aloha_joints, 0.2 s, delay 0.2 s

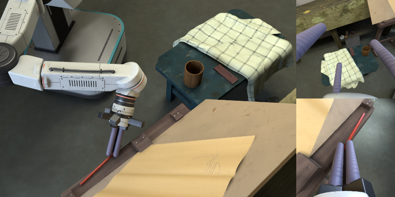R joints 85 85 87 102 -9 127 10, 500 -729 583, -6 -82 -57, -64 -41 65, 9. L joints 139 61 59 123 80 23 26, 624 81 858, 66 -68 -31, -71 -70 2, 116. Torso joints 326. Camera 723 -1061 1463, -15 53 -83, 97 25 -2
[2.429, 1.071, 1.022, 2.155, 1.399, 0.398, 0.458, 1.00, 1.480, 1.489, 1.524, 1.772, -0.161, 2.224, 0.182, 0.08, 0.326]

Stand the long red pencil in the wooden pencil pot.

[2.429, 1.071, 1.022, 2.156, 1.399, 0.398, 0.458, 1.00, 1.521, 1.500, 1.533, 1.802, -0.196, 2.287, 0.119, 0.00, 0.326]
